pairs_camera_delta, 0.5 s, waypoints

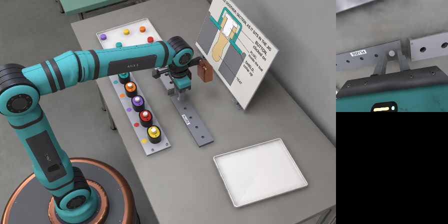R 45 -68 1485, 4 63 78, -40 -70 59, 30. Camera 2003, -4 -63 -78

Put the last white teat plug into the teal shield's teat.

position x=+2 y=+9 z=+10 rotation rx=-0.1 ry=+0.3 rz=-0.2
